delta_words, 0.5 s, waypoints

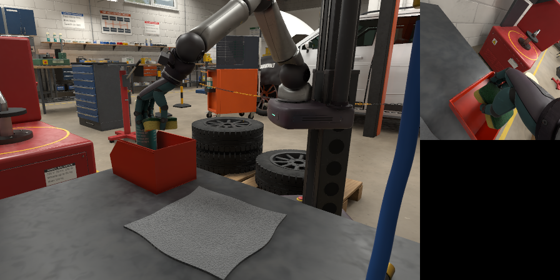R -165 172 808, 0 99 -11, -95 3 31, 44, tips 15 14 125, 21 74 126, 4 73 126, -12 68 122, -27 68 109. Camera 346, 0 26 97, 100 0 0

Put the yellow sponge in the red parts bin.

R right 1 down 26 tipright 1 close 15t500508500i500497500m500498500r499498499l500500500
